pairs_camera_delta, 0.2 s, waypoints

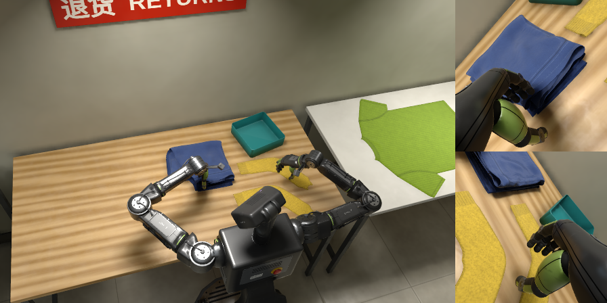R 276 107 1951, -8 63 77, -74 -55 38, 50, tips 15 14 124, 21 80 125, 4 80 125, -12 80 122, -27 82 109. L -108 140 1916, 2 77 64, 0 64 -77, 59, tips 15 -10 124, 21 -84 125, 4 -84 125, -13 -84 121, -28 -85 109. Base. Camera 1673, 8 -64 -77

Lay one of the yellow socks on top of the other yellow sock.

R: position x=+1 y=+0 z=+0 rotation rx=+0.1 ry=+0.5 rz=+0.6 grip=+1 thumb thumb_x=+0 thumb_y=-1 thumb_z=+0 index index_x=+0 index_y=+0 index_z=+0 middle middle_x=+0 middle_y=+0 middle_z=+0 little little_x=+0 little_y=+0 little_z=+0 | L: position x=+11 y=-24 z=+2 rotation rx=+3.6 ry=+9.4 rz=+12.1 grip=-6 thumb thumb_x=+1 thumb_y=-3 thumb_z=+0 index index_x=+0 index_y=+3 index_z=+0 middle middle_x=+0 middle_y=+2 middle_z=+0 ring ring_x=+0 ring_y=+2 ring_z=+0 little little_x=+0 little_y=+1 little_z=+0 | base forward=+1 left=+0 turn_left=+0.0
